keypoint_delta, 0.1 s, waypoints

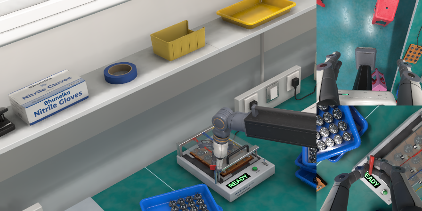R 89 1220 1472, -13 99 11, 3 -10 99, 2, tips 0 -7 144, 12 13 147, -12 11 145. L 337 896 669, 0 100 0, -60 0 80, 126, tips 0 75 145, 12 -74 147, -12 -74 147. Camera 1350, -6 53 85, 99 11 0

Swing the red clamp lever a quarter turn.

R499499506508500507486499491t500529480i500471485m500484493 L500500500
